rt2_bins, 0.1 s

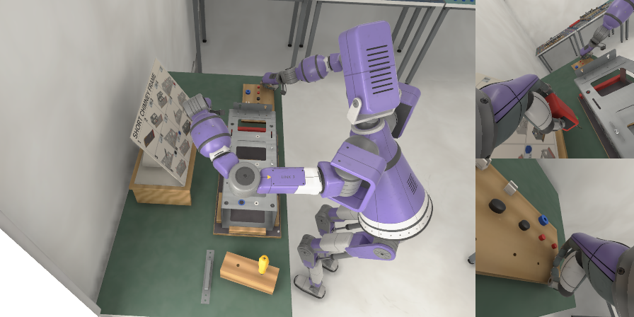R 658 -411 0, 16 -37 -91, 98 14 12, 0, tips 18 35 106, 19 54 108, 6 43 66, -10 41 59. L 627 159 249, 0 -11 -99, -58 81 -9, 36, tips 16 -20 124, 23 -71 125, 6 -71 125, -10 -43 55. Base. Camera 29 902 1211, 32 -53 -78, -83 -55 3

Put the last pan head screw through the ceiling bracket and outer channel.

0 128 128 131 128 128 128 254 128 128 128 128 128 128 128 128 128 128 129 127 128 128 128 128 128 128 202 128 128 128 128 128 128 128 128 128 128 128 128 128 128 128
